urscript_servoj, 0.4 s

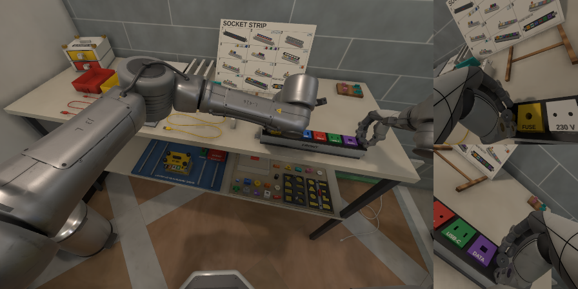R joints 28 103 -52 125 48 -42 70, 537 -514 916, -1 0 -100, 98 -18 -1, 25, tips 15 29 134, 25 68 135, 7 72 135, -11 43 72. L joints 92 6 -86 86 55 -91 114, 616 -205 915, 0 1 -100, -97 -23 0, 24, tips 16 -32 134, 25 -72 135, 7 -72 135, -11 -43 72. Torso joints 673. Base. Camera 133 -8 1369, 66 -2 -75, -3 -100 0
servoj([0.4941, 1.8025, -0.9093, 2.1773, 0.8411, -0.7290, 1.2198]) # right
rq_move(193) # right
set_thumb([0.015, 0.029, 0.134]) # right
set_index([0.025, 0.068, 0.135]) # right
set_middle([0.007, 0.072, 0.135]) # right
set_ring([-0.011, 0.043, 0.072]) # right
servoj([1.6042, 0.1031, -1.5077, 1.4969, 0.9586, -1.5887, 1.9975]) # left
rq_move(196) # left
set_thumb([0.016, -0.032, 0.134]) # left
set_index([0.025, -0.072, 0.135]) # left
set_middle([0.007, -0.072, 0.135]) # left
set_ring([-0.011, -0.043, 0.072]) # left
set_torso([0.673])
set_base([0.000, 0.000, 0.0000])

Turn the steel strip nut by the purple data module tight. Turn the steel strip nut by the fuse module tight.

servoj([0.4951, 1.8018, -0.9089, 2.1775, 0.8404, -0.7299, 1.2202]) # right
rq_move(187) # right
set_thumb([0.015, 0.030, 0.134]) # right
set_index([0.025, 0.072, 0.135]) # right
set_middle([0.006, 0.073, 0.135]) # right
servoj([1.6035, 0.1042, -1.5081, 1.4961, 0.9574, -1.5883, 1.9979]) # left
rq_move(204) # left
set_thumb([0.017, -0.036, 0.133]) # left
set_index([0.026, -0.072, 0.135]) # left
set_base([0.000, 0.000, 0.0002])
